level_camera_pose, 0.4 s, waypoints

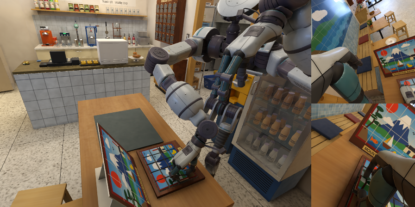R 152 635 499, 0 100 1, -91 0 -41, 22, tips 25 28 134, 26 87 135, 9 55 80. L 220 161 421, 0 100 0, 75 0 66, 119, tips 22 14 152, 30 -130 154, 6 -130 154. Base. Camera 666, 2 47 88, 100 -5 0
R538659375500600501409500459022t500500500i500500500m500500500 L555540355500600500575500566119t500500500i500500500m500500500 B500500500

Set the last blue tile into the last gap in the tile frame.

R538660375500600501409500459007t501513496i502487495
